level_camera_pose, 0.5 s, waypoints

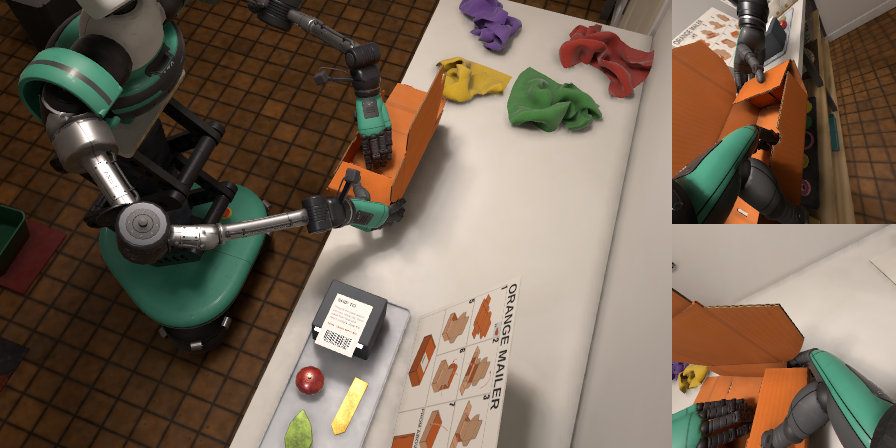R 97 1202 851, 18 44 88, 86 37 -36, 96, tips 13 -7 123, 21 106 124, 4 108 125, -13 107 122, -28 104 102. L 76 1253 1021, 5 100 7, -18 -6 98, 96, tips 15 8 123, 21 -106 124, 4 -106 125, -13 -107 122, -28 -104 102. Base. Camera 2073, 0 84 54, 100 0 0
R524801463518544588586537464096t500500500i500500500m500500500r500500500l500500500 L519813505505600507482494598096t500500500i500500500m500500500r500500500l500500500 B500500500

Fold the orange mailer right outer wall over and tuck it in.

R525802465527552581579536450096t501500500m500497500 L518817506501599513482487598096t500499500i500500501m501505503
